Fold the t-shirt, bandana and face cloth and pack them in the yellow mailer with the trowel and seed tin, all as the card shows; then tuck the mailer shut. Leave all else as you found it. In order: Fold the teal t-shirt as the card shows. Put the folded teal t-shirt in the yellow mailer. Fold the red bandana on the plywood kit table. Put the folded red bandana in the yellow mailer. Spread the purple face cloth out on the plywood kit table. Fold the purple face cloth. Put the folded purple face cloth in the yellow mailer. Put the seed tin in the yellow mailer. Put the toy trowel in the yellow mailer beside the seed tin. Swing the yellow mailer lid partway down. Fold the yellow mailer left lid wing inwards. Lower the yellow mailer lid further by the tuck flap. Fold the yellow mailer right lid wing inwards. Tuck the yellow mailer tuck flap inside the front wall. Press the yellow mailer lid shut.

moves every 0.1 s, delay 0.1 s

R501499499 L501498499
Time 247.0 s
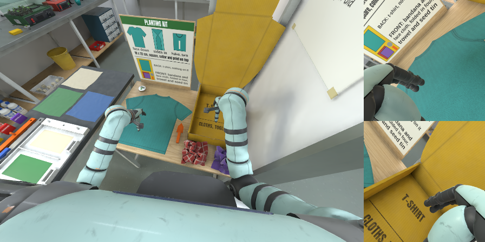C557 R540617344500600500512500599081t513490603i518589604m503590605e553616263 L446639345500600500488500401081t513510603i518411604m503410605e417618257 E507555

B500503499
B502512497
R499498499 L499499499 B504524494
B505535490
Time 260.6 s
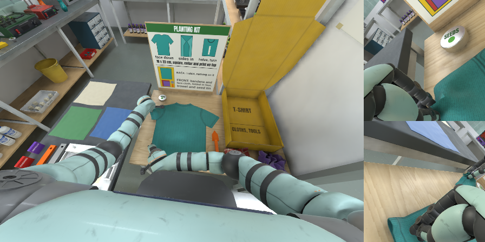C557 R460668310492600503459494591000t511540602i518536603m503538604e546606279 L449663384499600504533504406000t512470605i517458605m504458605e433609290 E507555

R506490498501501506500t503511495i499495497m500498497 L518477497501509500500
R507490498501501507500t502509496i500496498m500499498 L521478497501510500500
R509491498500501507500t503516491i499491495m500496497 L524480496502510501500
R509492498500501507500t502508496i499495498m501498499e516500501 L526482495502509500500
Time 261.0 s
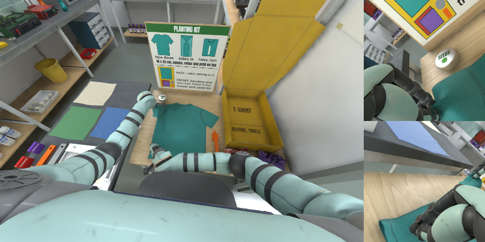C557 R462664310482598504461489591000t511540602i518537604m503539604e553608279 L455654383499600505520505402000t512470605i517458605m504458605e432610289 E507555

R509493498501501506500t500499500i500500501m501500501e515500501 L527485495501509500500m501511494
R509494498501501506500t500495501i502502501m501501501 L527488496501509500500
R509496498501501506500i501502501 L526491496501509500500
R509497498500501506500 L525494496501508500500e503498504
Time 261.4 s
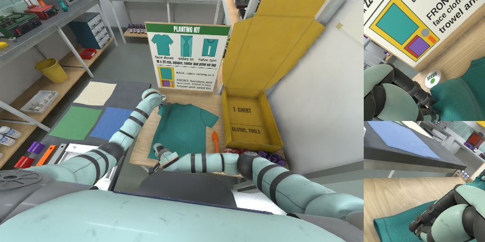C557 R465661309473596505464485592000t512540602i519539604m503540605e560608278 L467647382499600508506508400000t513470605i517458605m503459605e434610289 E507555

R508498498500501505500t499497500 L522496496501507500500
R506498498500501504500 L520497496501506499500
R505498498500501503500t498497500i500501500 L517498497501505499500
R505499498500500503500m499502501 L513499497501504500500
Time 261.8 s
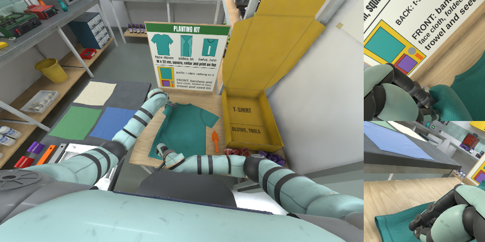C557 R468660309465593506467481592000t512539601i520540605m503539604e565609277 L477645381500600509494509401000t513470605i517458605m503459605e436609290 E507555

Rt498497501i501502501 L507499498
L502499499500501500500
Rm500502501
hold
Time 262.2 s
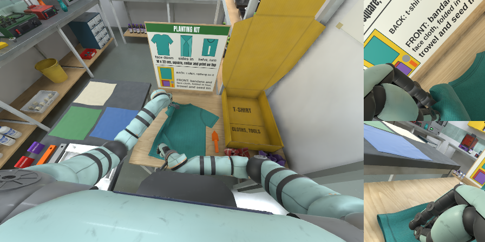C557 R470660308462592506468480593000t512538601i521542605m503540604e567610276 L482645380501599510489510401000t513470605i517458605m503459605e437609291 E507555

hold
hold
Ri499499500
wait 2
L501498499e494495505
Le485490511
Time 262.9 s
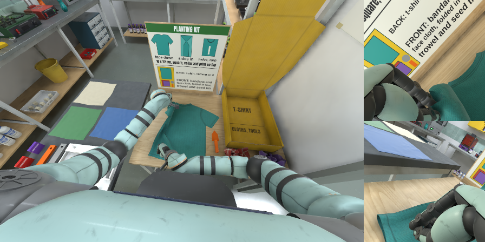C557 R470660308462592506467481593000t512538601i520541605m503540605e567610276 L481645380501599510489510401000t513470605i517458605m503459605e437609291 E507555

Le481487514
Rt498497500 L501499499e483487514
R500496500501499498500t498490501i501505501m499509502 L504497499e493491510
R499494500501497496500t498478502i502518503m498521503 L509495498e503496505
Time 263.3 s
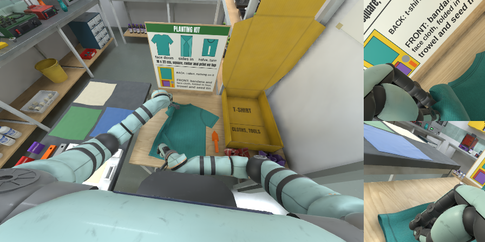C557 R470660308462592506467481593000t512538601i520541605m503540605e567610276 L482645380501599510489510401000t513470605i517458605m503459605e430605296 E507555

R498492500500495495500t498471502i501529502m499525502 L513497497500501499500
R498491501500493494500t500478501i500526501m501522500 L515500497500503499500
R498490502500492492500t501487500i500517498m502513498 L516503497501505500500
R497489502500492491500i498508497 L518504497501506500500
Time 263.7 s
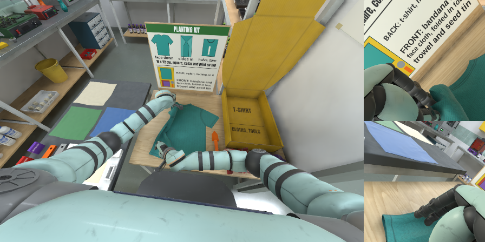C557 R469657309470595504458483589044t510510603i521565609m502567607e566606281 L488645379502599510487510401000t513470605i517458605m503459605e432604297 E507555

R496488502501491490500t501499500i498505497e491481522 L519506497501506500500
R495488502501490489500i498503499 L519508496501507500500
R495489503500489489500t501501501 L518510496501507499500
R495490503500489489500i499500500 L518512497501507499500
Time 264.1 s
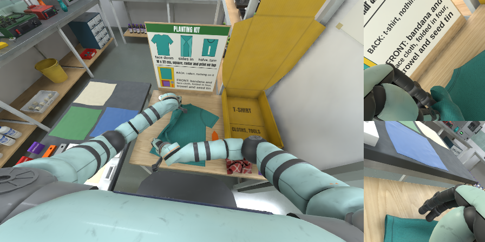C557 R467653310485599501443491582051t511507603i519571606m503571606e561599289 L496649378503599511477512403000t513470605i517458605m503459605e436604298 E507555

R495491503501488490500 L516513497501508500500
R495492504501487492500t501500500i499499499 L514514497502508500500
R496493503500485495500t501500500 L512515497502507499500
R496494503500484498500 L510515497501507499500
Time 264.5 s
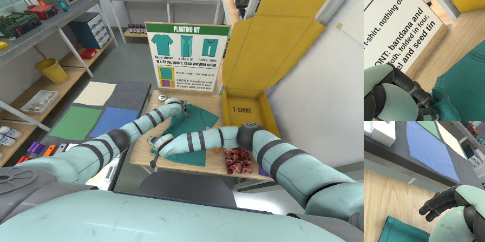C557 R465650312499600501427499569050t512508604i518570606m503571605e556590297 L503656377505599513466514407000t513470605i517458605m503459605e440603299 E507555

R496494504500484500500 L508515498501506500500
R497495504500485501500 L506514498501506500500
R498496503500487501500e497482510 L505513497500505499500e504495506
R497497503500489500500e495483509 L503511498500504499500e503494507
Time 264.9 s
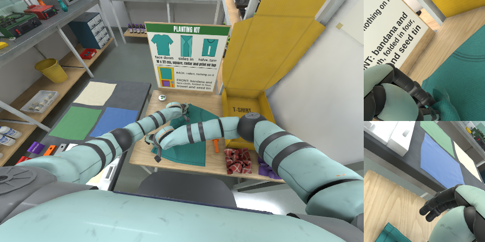C557 R464648314499600501413499550050t512508604i517570605m503571605e555582301 L506664377506599514457515411000t513470605i517458605m503460605e443602300 E507555

R497497502499490500500 L501509499501504500500
R498498501499492500500 L500507498501504500500
hold
R500498499 L500499499
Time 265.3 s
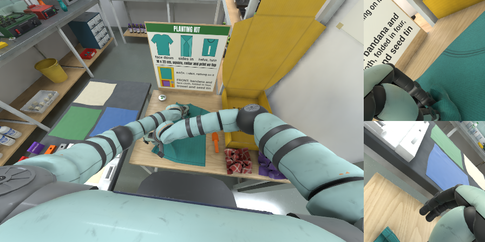C557 R463648315500600500407500537050t512508604i517570605m503571605e553576304 L506668377508599514453516413000t513470605i518458605m503460604e444601301 E507555

hold
hold
R500503500500501500500t500504500i500497500m500497500
R498507502501502500500t500506500i500495500m500495500
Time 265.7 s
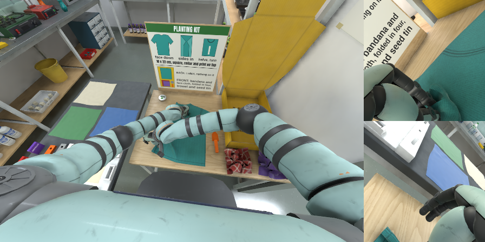C557 R462648316499600500407499538050t512508604i517570605m503571605e553576305 L506668377508599514452516413000t513470605i518458605m503460604e444601301 E507555

R497511503501504501500i500495500m500495500
R496515503500505501500t500505500i500495500m500495500
R496518502500505500500t500504500i500495500m500494500
R497520503501506500500t500504500
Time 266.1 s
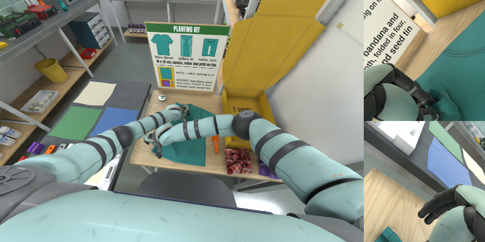C557 R461654317499600500410499543038t512514604i517564605m503565606e551580302 L506668377508599514453516413000t513470605i518458605m503460604e444601301 E507555

R497522502501506501500t501500500i500499500m500499500
R498522502501506501500t501509499i500494499m500497499
R499521501t500501500i500499500m500499500e493522482
R499520500500502500500t500506499i500496499m500497499e494522481
